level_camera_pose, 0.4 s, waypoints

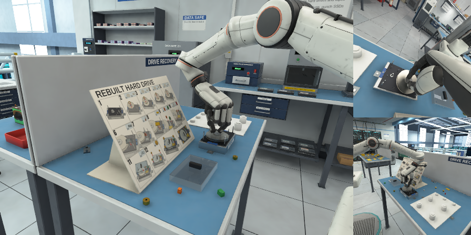R 179 303 799, 4 100 1, 80 -3 -60, 0, tips 17 50 176, 30 75 176, 9 62 105, -14 57 94, -30 56 84. Base. Camera 369, 1 31 95, 100 -4 0
R545576450504600501580497440000t500500500i500500500m500500500r500500500l500500500 B500500500

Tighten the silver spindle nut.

R545575450503600498565497424000t503499501i500503501
